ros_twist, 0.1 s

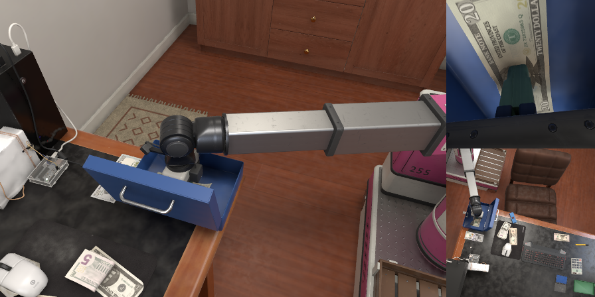R 348 -865 767, -1 0 -100, -100 0 1, 0. Camera 802 -608 1460, -65 -22 -73, -33 94 1

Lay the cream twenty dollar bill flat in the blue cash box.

twist: {linear: {x: -0.003, y: -0.007, z: -0.006}, angular: {x: 0.00, y: 0.00, z: 0.00}}
gripper: {position: 0.040}
